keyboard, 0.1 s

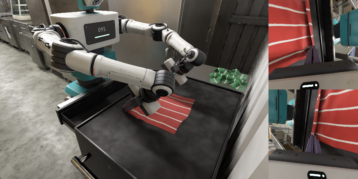R -33 402 501, -46 74 50, 59 67 -46, 3. L 103 402 674, -59 74 32, -59 -67 46, 3. Base. Camera 1382, 0 53 85, 100 0 0

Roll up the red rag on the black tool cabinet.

R> s1 z3 L> z3
